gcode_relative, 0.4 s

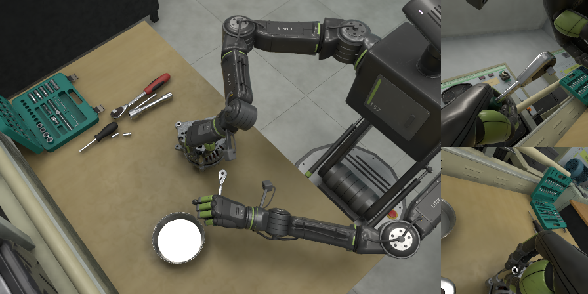R 547 -283 898, 2 0 -100, 70 -71 1, 4, tips 16 37 124, 24 56 125, 7 55 125, -10 40 62, -21 39 56. L 664 -165 904, 63 -63 -46, -30 35 -89, 0, tips 24 -67 106, 21 -45 62, 6 -40 64, -10 -39 62, -18 -34 50. Camera 855 181 1968, -30 -37 -88, -76 65 -1

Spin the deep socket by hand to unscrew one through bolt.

T1 G91 G1 X-0.2 Y-0.8 Z0.7 A-1.2 B0.2 C44.6 S0.0
T1 M100 (thumb) -0.2 2.4 -0.2
T1 M100 (index) -0.2 -1.4 -0.5
T1 M100 (middle) -0.9 -2.0 -1.4
T1 M100 (ring) 0.1 0.9 -4.6
T1 M100 (little) 0.8 1.3 -2.3
T2 G91 G1 X-0.4 Y-0.3 Z0.2
